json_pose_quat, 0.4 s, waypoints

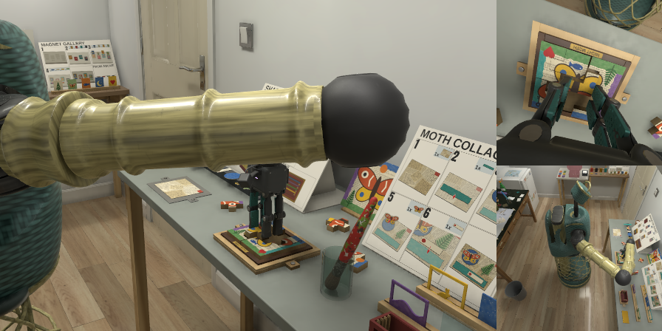R 588 -201 851, 0 0 -100, 7 100 0, 38. Camera -67 -1032 1355, 56 76 -33, 81 -59 1
{"arm": {"position": [0.588, -0.201, 0.851], "rotation": [0.002, -0.036, -0.999, 0.001], "gripper": 0.038}}

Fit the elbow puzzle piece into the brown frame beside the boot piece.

{"arm": {"position": [0.585, -0.199, 0.845], "gripper": 0.033}}
